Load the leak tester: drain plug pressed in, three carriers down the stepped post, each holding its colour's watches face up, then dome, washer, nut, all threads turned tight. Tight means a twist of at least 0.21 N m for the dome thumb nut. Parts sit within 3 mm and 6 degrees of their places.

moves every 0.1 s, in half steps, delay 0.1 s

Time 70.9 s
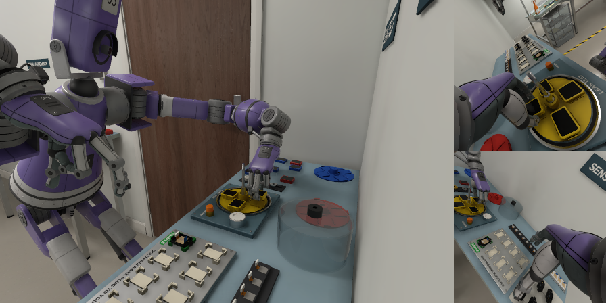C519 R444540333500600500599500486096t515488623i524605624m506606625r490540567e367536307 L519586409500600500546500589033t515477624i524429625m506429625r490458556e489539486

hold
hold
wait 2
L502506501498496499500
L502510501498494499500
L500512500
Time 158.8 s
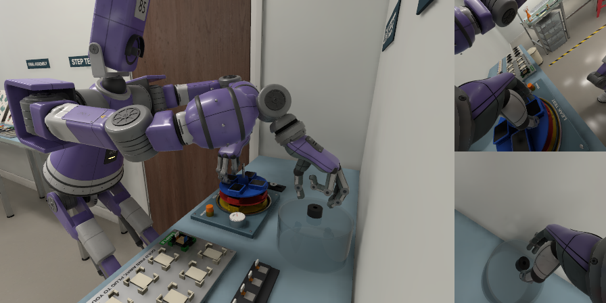C519 R546565366500600500588500453047t515515624i524578625m506578625r490540566e450531373 L498577419501600500548500588033t514479624i524430625m506430625r490457556e501517511

hold
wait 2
R500516500t500502500i500499500m500498500 L500500500t501487498i499506499m500506498
R498532499t500505500i500495500m500495500 L500498500t500495499i500503499m500503499
R500536497t500505500m500495500 Lt500501500i500499500m500499500
R501530498t500505500i500495500m500495500 L500498500t500501500
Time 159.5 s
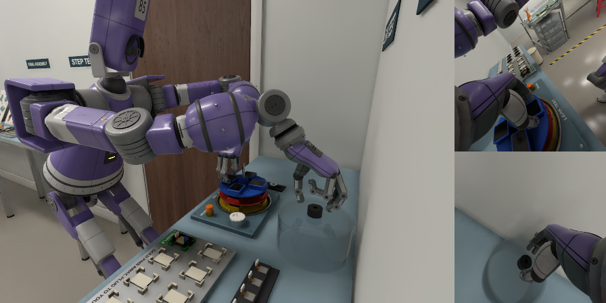C519 R546570366500600500588500453041t515518624i524575625m506574625r490540566e449534372 L498577419501600500548500588034t514480624i523430625m506430625r490457556e501517511

R500516500t500504500i500496500m500495500 L500490500t500501500i500498500m500498500
Rt500504500i500496500m500495500 L502476501t500502500i500497500m500497500
R500500500t500504500i500496500m500495500 L510450510500494500500t500504500i500495500m500495500
Rt500504500i500496500m500495500 L523424523500486500500i500494500m500494500r500502504e486468530
Rt500505500i500496500m500495500 L545412549500472500500t501502500r500503506e477466551
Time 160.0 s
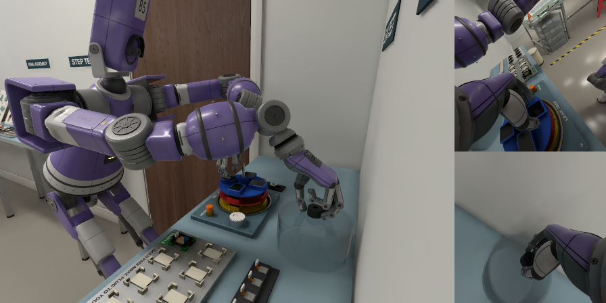C519 R546573366500600500588500453029t515524625i524568625m506567626r490540566e449535372 L500569421501600500545500589043t514483624i524425625m506425625r490457556e499513514

Rt500500499i500496500m500500499 L571406575502458501500r500503507e467466571
Rt500505499i500498500m500497499 L584402590500450503500r500501506
Rt501515496i499495498m500493497r500500497 L584408593499448502500
Rt502523494i499491497m500489496 L589418597500446500500
Rt502523493i499490497m500489496r500500497 L589434594502448501500e478512541
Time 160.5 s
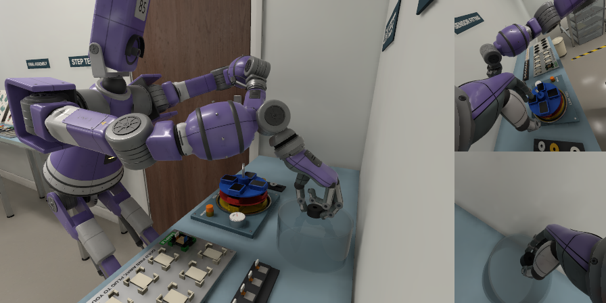C519 R546573366500600500588500453025t515526624i524566625m506566625r490540564e449535372 L520543442500600499504501600047t515485624i524422625m506422625r490460565e489508532

R500494500m500488495r500500497 L587460593503448500500
R500486500i498489497 L578488582503452500500
R500466500r500500497 L558496562501466498500
R498446503500498500500r500501497 L532500533501482498500
R489428514500490500500 L513500513501492498500
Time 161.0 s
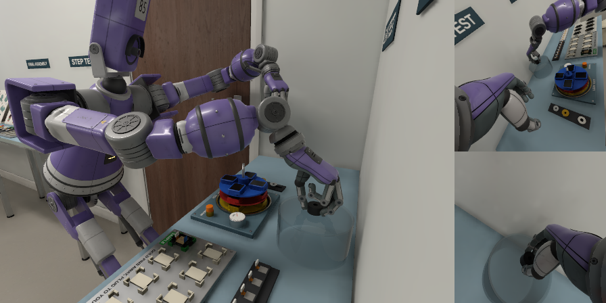C519 R546568366500600500588500453024t515527624i524566625m507566625r490540560e450532372 L539536464500600500465500594047t515485624i524422625m506422625r490460566e486511538

R476424530500480500500t503522493r500501497
R460422553500468500500 L498500499500500500500
R447424570502458501500e476488460
R440424578502450501500m499489496r500501499e477482464
R438428581502448501500e484480475
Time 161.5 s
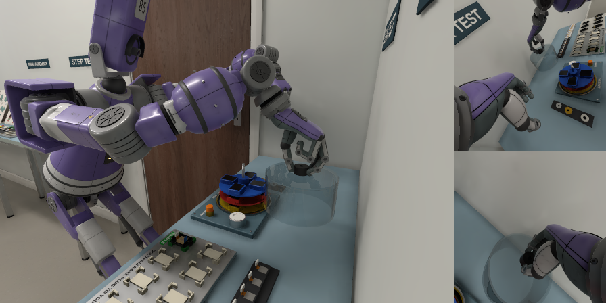C519 R536548379500600500598500479024t516527624i524566625m507565625r490542556e445528363 L540536464499600500463500593047t515485624i524422625m506422625r490460566e486511539

R437442582500448503500
R437460582500448503500
R437478582502446501500
R439492579502448501500
R444498573502454501500
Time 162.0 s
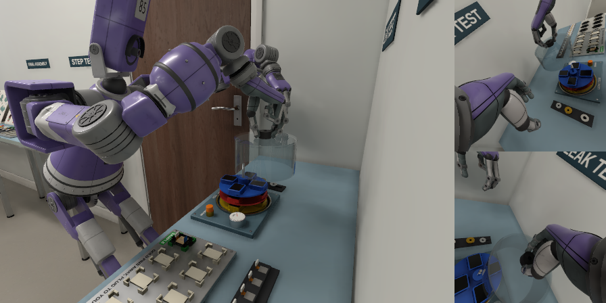C519 R518537402500600499596500529024t516527624i524567625m506565625r490543556e442528360 L540536464500600500463500593047t515485624i524422625m506422625r490460566e486511539

R453498565502460501500
R469500545502472501500
R484502523502486501500t500522493
R494500508 L500500500
R498498503502498501500
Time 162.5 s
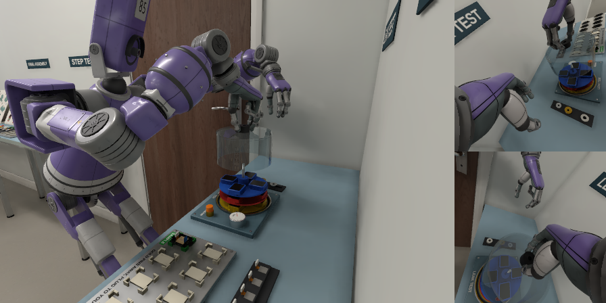C519 R509537414500600499585500553024t516527624i524566625m506565625r490543556e443531361 L540536464500600500463500593047t515485624i524422625m506422625r490460566e486511539

hold
hold
hold
R501506498502500501500
R503514500504500501500
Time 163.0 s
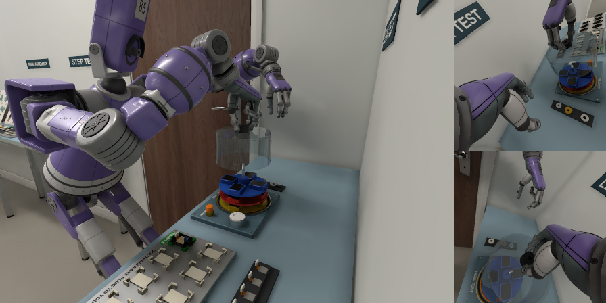C519 R509537414500600500585500553024t515527624i524566625m506565625r490543556e443531361 L540536464500600500463500593047t515485624i524422625m506422625r490460566e486511539

R503534500
R500552500
R500560500
R500558500e486532492
R500542500e489520491
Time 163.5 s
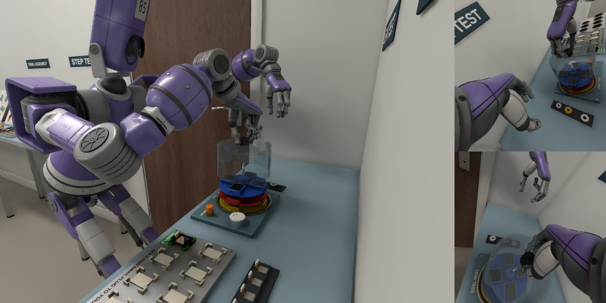C519 R509548414499600502585500553024t515527624i524566625m506565625r490543556e441539360 L540536464500600500463500593047t515485624i524422625m506422625r490460566e486511539

R498524499
R499522502
R499528502
R500530500
R501524498
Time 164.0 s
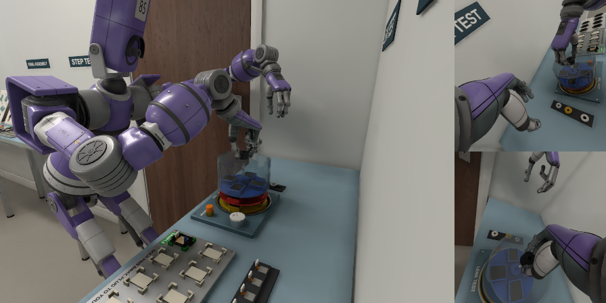C519 R509558414499600502585500553024t515527624i524566625m506565625r490543556e438545358 L540536464500600500463500593047t515485624i524422625m506422625r490460566e486511539

R500514500
hold
hold
R500508500
R500520500
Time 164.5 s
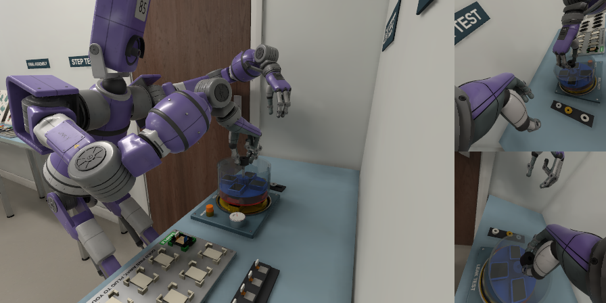C519 R509561414499600502585500553024t515527624i524566625m506565625r490543556e438546358 L540536464500600500463500593047t515485624i524422625m506422625r490460566e486511538

R499530502
R500532500
R500534500
R500542500
hold
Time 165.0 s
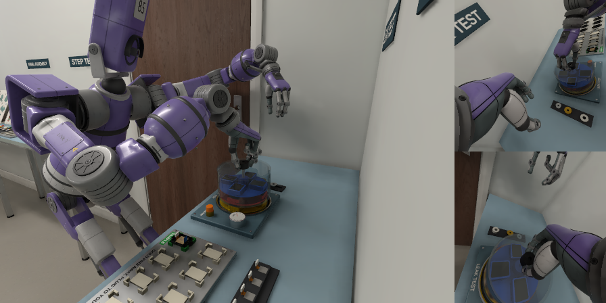C519 R509564414501600502584498553024t515526624i524565625m506564624r490543556e437549358 L540535465500600500463500593047t515485624i524422625m506422625r490460566e486511539

hold
R500526497
R498510496
R500498497
R498490499
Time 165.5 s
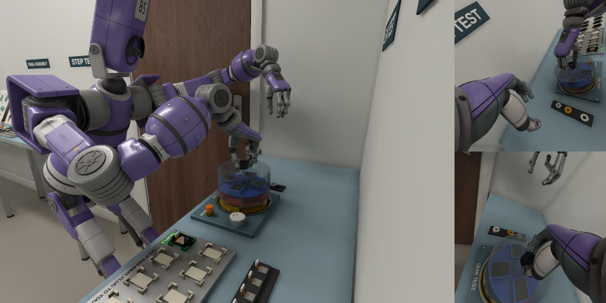C519 R509565414499600502584500553024t514526624i524566625m506565625r490543556e437548358 L540536465499600500463500593047t515485624i524422625m506422625r490460566e486511539

R500490500
R500508500
R500522500
R500526500
R500520500
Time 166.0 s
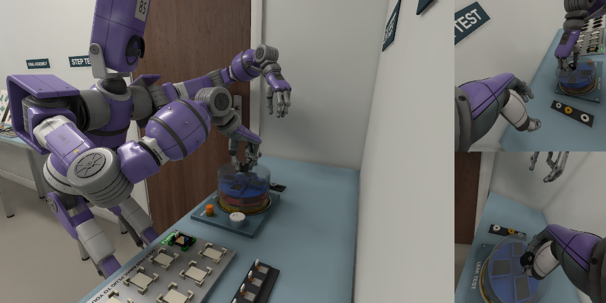C519 R509568414499600502584500553024t515527624i524566625m506565625r490543556e436550358 L540536464500600500463500593047t515485624i524422625m506422625r490460566e486511538

R500512500
R500506500
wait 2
Rt502517496i499492498m500491497
R500498500t501506499i500497499m500497499
Rt500499500i500501500m500501500
R500496500i500501500m500501500
R500488500t500499500i500502500m500502500
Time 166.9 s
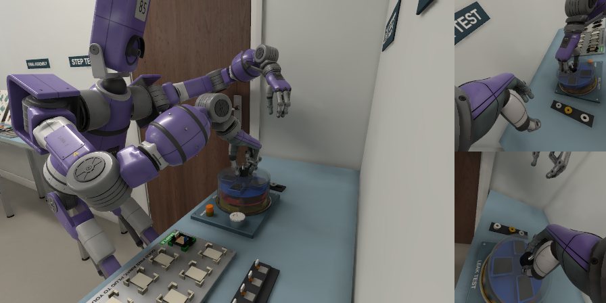C519 R509569414499600502585500553027t515525624i524567625m506567626r490543556e436551358 L540536464500600500463500593047t515485624i524422625m506422625r490460566e486511539

R502478501t500498500i500502500m500502500
R505462507t500495500i500505500m500507500r500499502
R515452517t500490500i500509500m500510500r500499505
R538466538499498502500t500493500r500498506
R561488561r500499506
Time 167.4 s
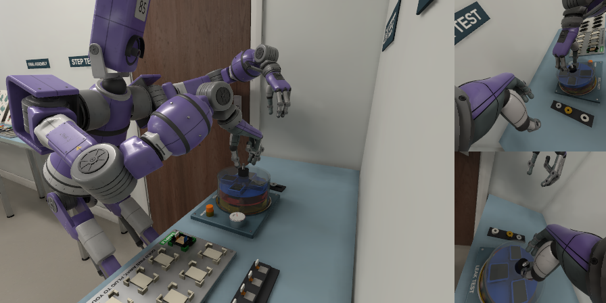C519 R512560416499600502584500554043t514517624i524575625m506576626r490541559e442545363 L540536464500600500463500593047t515485624i524422625m506422625r490460566e486511538

R574520577498498499500r500499505
R579548581e544482579
R576572578497500498500e537470573
R569584571r500500501e532468572
R548584546500500497500e520486552
